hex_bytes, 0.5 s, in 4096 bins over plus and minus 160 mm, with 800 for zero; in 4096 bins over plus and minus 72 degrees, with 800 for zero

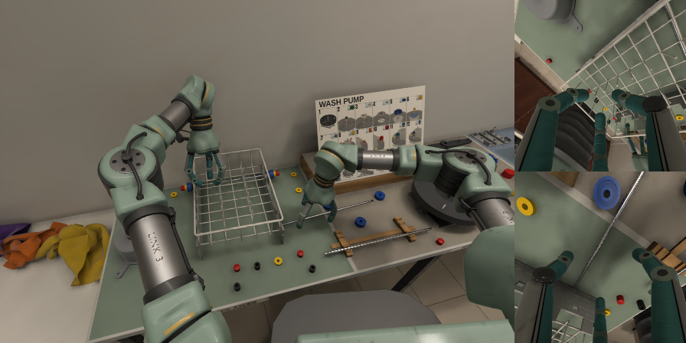R 166 655 482, -10 100 -2, 27 1 -96, 103, tips 0 -54 154, 54 30 151, -54 31 151. L -152 500 495, 2 94 -34, -5 34 94, 40, tips 0 28 147, 24 -14 147, -24 -14 147. Base. Camera 1571, -1 69 72, 100 2 0

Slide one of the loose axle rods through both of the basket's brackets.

8008008008008008000008007A67E58398217ED7C58217EA800800800800800800B6F800800800800800800800800800800800800
